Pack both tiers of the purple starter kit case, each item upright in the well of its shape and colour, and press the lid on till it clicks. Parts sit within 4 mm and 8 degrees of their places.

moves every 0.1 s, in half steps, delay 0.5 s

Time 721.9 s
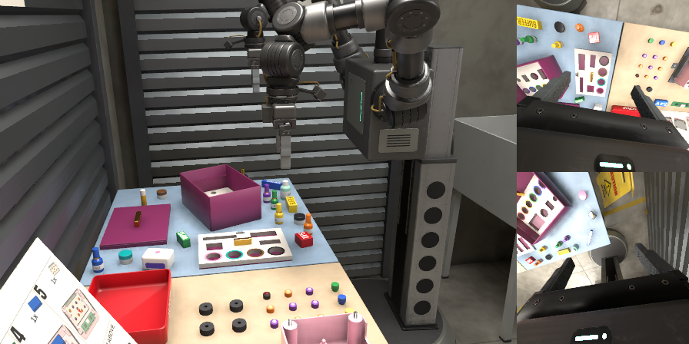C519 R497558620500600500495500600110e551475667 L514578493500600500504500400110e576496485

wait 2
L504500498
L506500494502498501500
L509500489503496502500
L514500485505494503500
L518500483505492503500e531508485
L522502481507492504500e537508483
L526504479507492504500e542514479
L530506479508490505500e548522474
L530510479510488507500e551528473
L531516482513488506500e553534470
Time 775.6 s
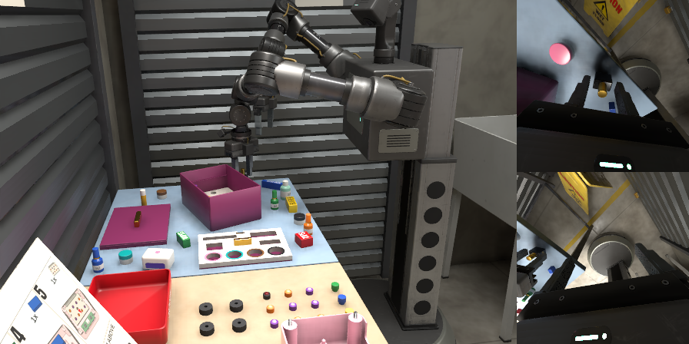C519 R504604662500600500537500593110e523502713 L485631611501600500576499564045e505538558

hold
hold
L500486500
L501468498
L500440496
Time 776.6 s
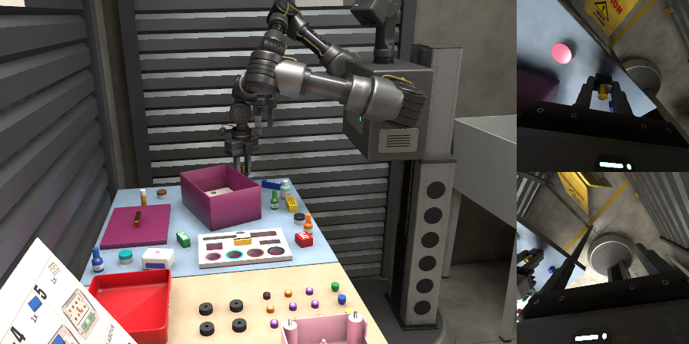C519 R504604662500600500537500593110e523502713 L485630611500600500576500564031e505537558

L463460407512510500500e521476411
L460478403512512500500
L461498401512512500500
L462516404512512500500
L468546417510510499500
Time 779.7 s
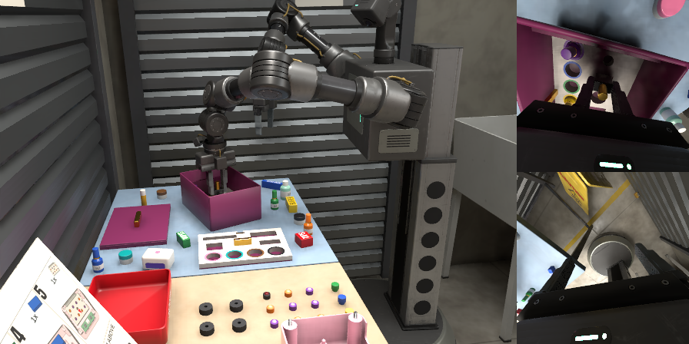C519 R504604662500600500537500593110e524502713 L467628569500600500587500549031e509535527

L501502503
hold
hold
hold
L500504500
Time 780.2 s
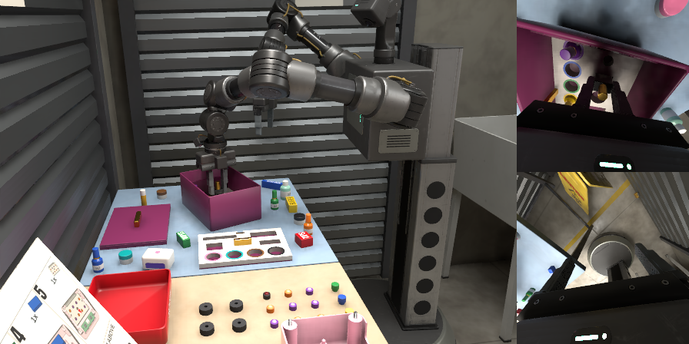C519 R504604662500600500537500593110e523502713 L468628569500600499587500549031e508535529

L500510500
L500514500
L500512500
hold
L500502500500498500510
L502500501500498500505
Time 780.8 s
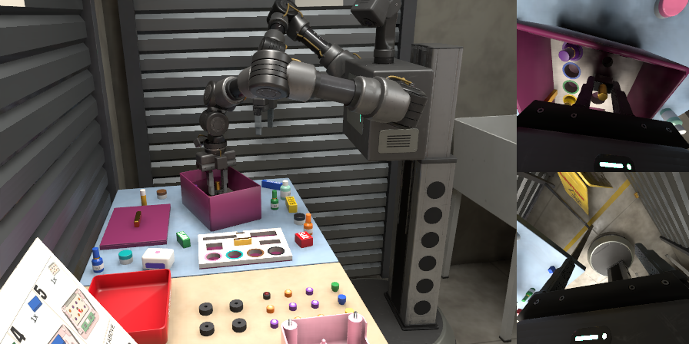C519 R504604662500600500537500593110e523502713 L468628570500600499587500549031e508535530

L502500501500500500500
hold
hold
hold
hold
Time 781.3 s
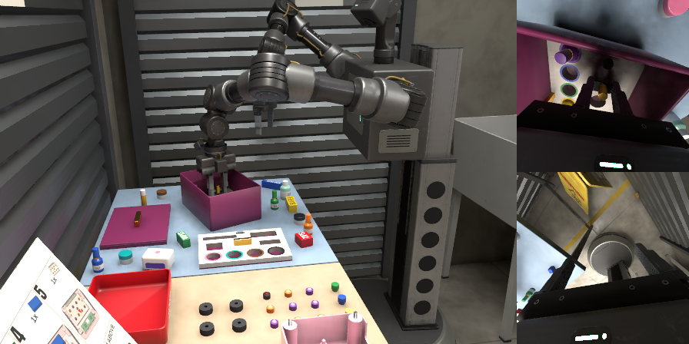C519 R504604662500600500537500593110e523502713 L467631570500600499587500549031e508537530

hold
L499498497
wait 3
L500488500
L501472498
L506446499e513458499
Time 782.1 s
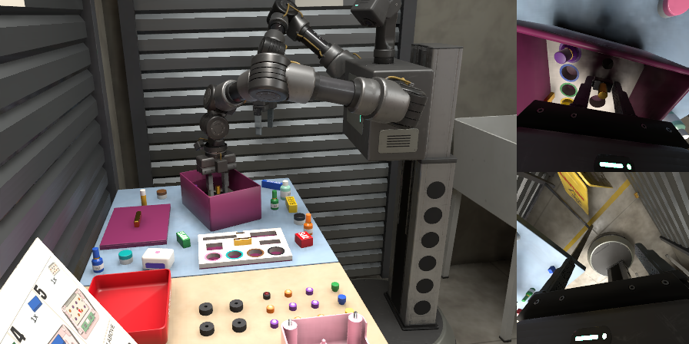C519 R504604662500600500537500593110e523502713 L468631569500600499587500549036e508537530

L513424499
L532412495500502500500
L553418489500504500492
L576442482500506500500
L593468477500506500500
L603492476501508498500
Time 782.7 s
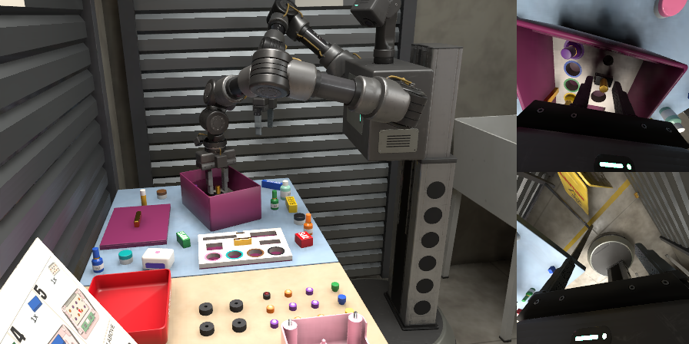C519 R504604662500600500537500593110e523502713 L468625569500600499587500549036e509533529

L602506478501508498500
L602518478501508498500e526500448
L597526479501508498500e523504458
L577538483
L555546488
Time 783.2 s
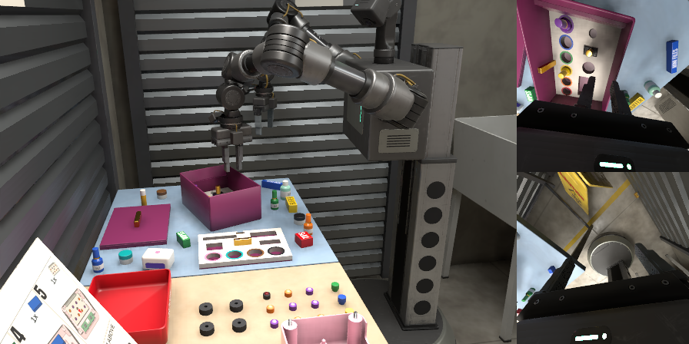C519 R504604662500600500537500593110e523502713 L483609566499600499589501546028e517521519

L528540494499502497500
L511530498
L502516501
L502506501
hold
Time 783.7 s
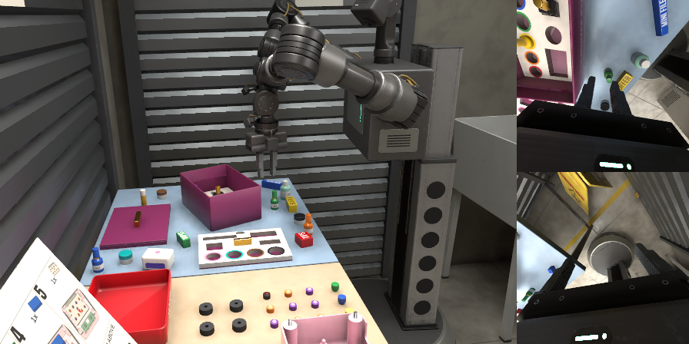C519 R504604662500600500537500593110e523502713 L505612561499600500591501541028e523521506

hold
hold
L502510501
L502520501
L502530501
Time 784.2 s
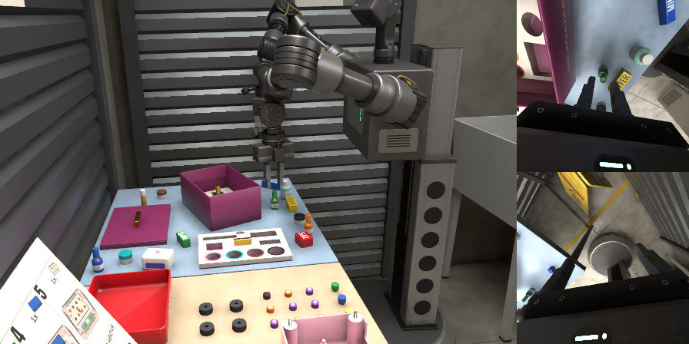C519 R504604662500600500537500593110e523502713 L510620560501600500592500540028e522526505

L500534500
L500528500
L500518500502500501492
L502510501
hold
L500502500500500500492
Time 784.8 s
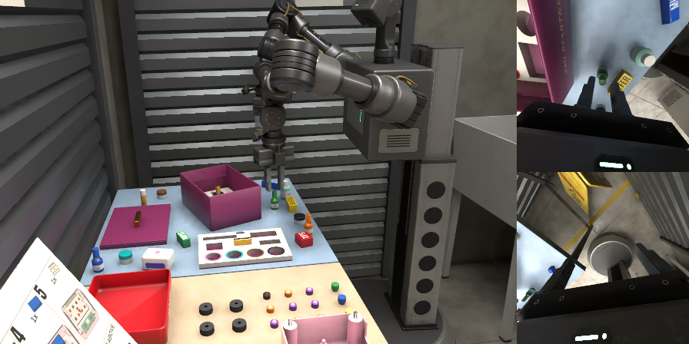C519 R504604662500600500537500593110e523502713 L510623560501600500592499540028e520528506

hold
L500500500500500500494
hold
L500500500500500500495
hold
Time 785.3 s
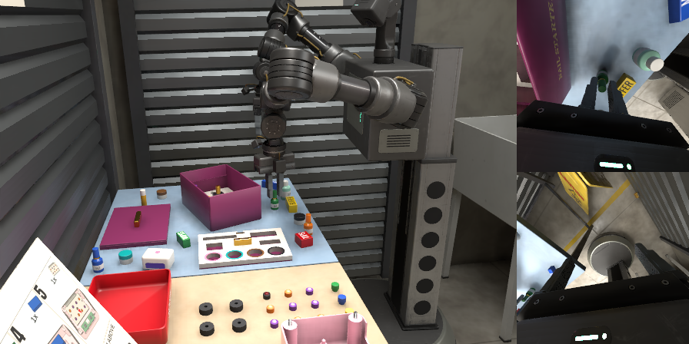C519 R504604662500600500537500593110e523502713 L511628560500600500592500540020e519532505

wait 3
L500486500
L500466500
L500434500e523448501
L497410501e533430500
L484398499
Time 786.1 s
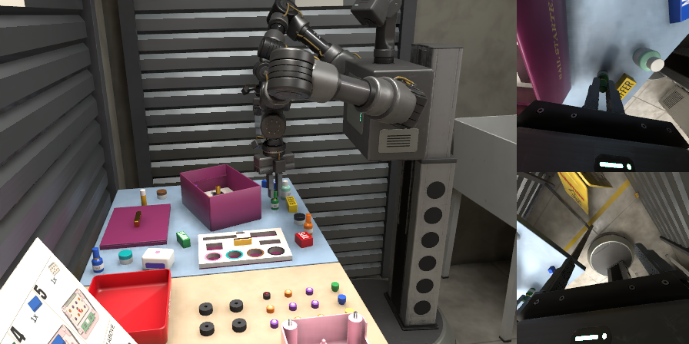C519 R504604662500600500537500593110e523502713 L510628560500600500592499540013e519532505

L463400498498502499500
L432420494
L407448492500504500500e506458535
L392480490e491476544
L388502489499504502500e474498548
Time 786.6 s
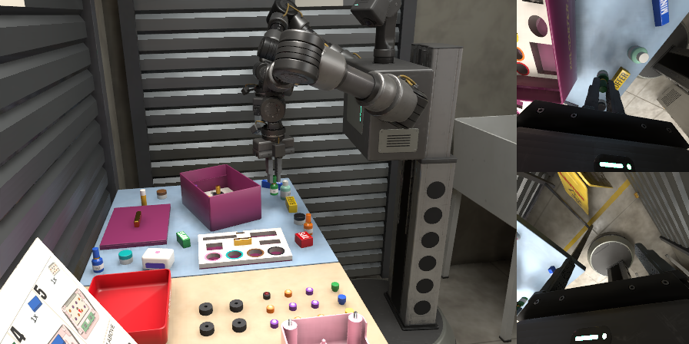C519 R504604662500600500537500593110e523502713 L510614560500600500592500539013e523523505

L385518490499504502500e459522552
L385528490499504502500
L392544490499504502500
L404558490499504502500
L428570494
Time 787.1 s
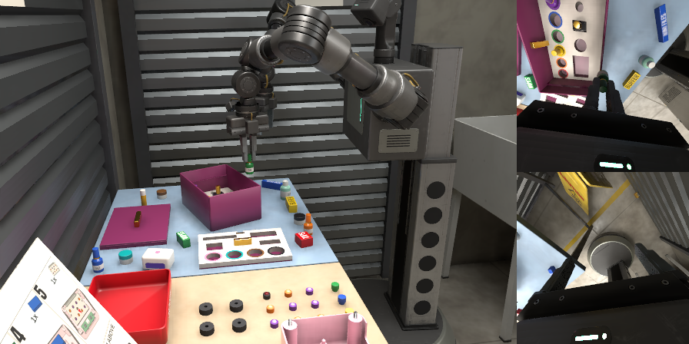C519 R504604662500600500537500593110e523502713 L490599558501600500593499537013e527512510

L453572496
L478560498
L492540497
L500518500
hold
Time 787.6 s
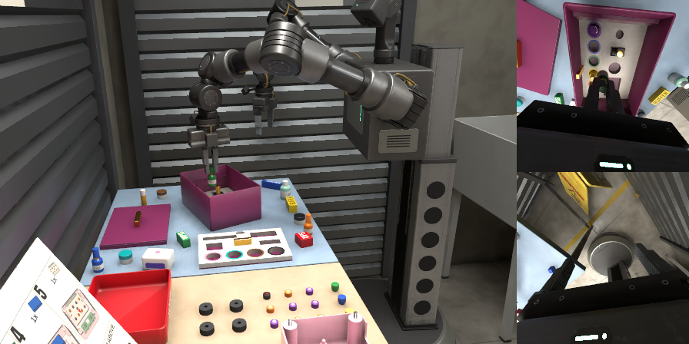C519 R504604662500600500537500593110e524502713 L463609556501600500594499534013e516520524

L500500500
hold
hold
hold
L502506501500502500500
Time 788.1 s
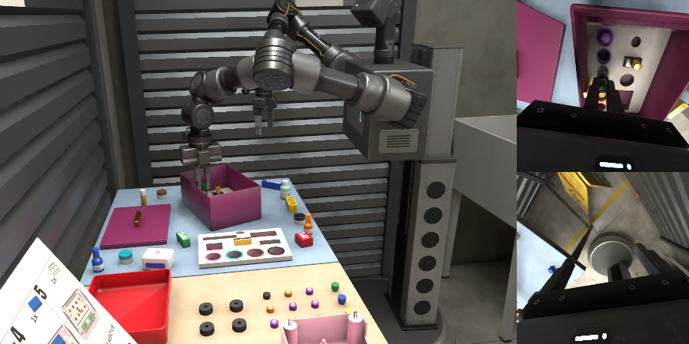C519 R504604662500600500537500593110e524502713 L459619556501600500594500534013e511529528

L501512503
L499516502
L499516502
L500522500
L502526501
L501522498
L500516500
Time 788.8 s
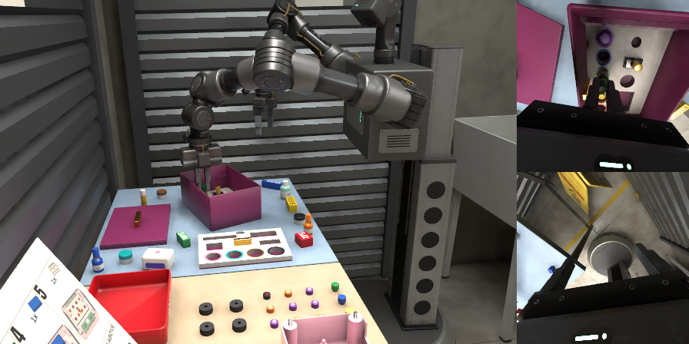C519 R504604662500600500537500593110e524502713 L458621556501600500594500533013e510530528

hold
hold
hold
L500500500500500500510
L500500500500500500506
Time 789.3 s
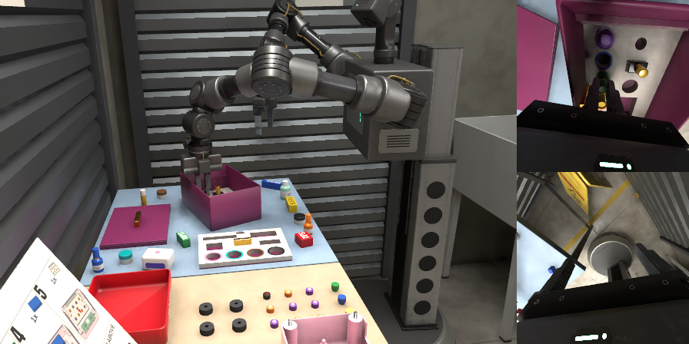C519 R504604662500600500537500593110e524502713 L458626556501600500594500533013e509533528

hold
hold
hold
hold
hold
hold
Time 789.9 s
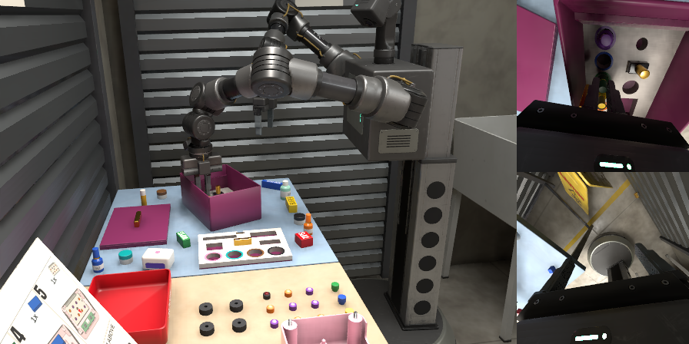C519 R504604662500600500537500593110e524502713 L458627556500600500594500533021e509534528

L500486500
L502468501
L508436503
L517416506
L544420517500498500500
L575442527500498500512
L598468537500498500500
L605488540500496500500
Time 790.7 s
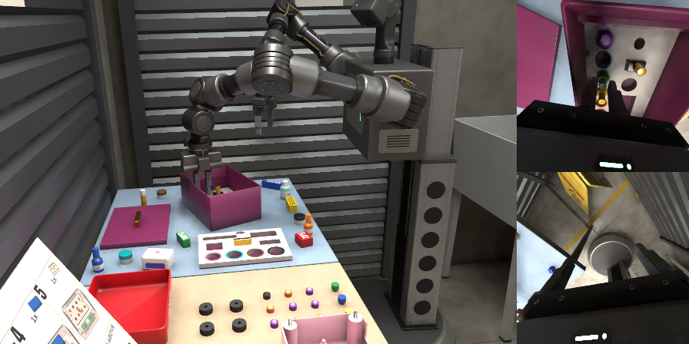C519 R504604662500600500537500593110e524502713 L459623556501600500594500533019e510532528

L609498542501496498500
L609500542501496498500
L609500542
L612504541501496498500
L610512543501496498500e499490513
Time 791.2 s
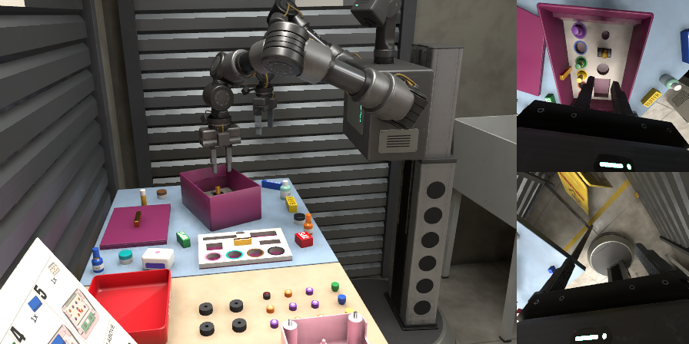C519 R504604662500600500537500593110e524502713 L475608562500600500594501535031e517520522

L605522539
L587538535499498497500
L565550525
L535548516501498498500
L516534505
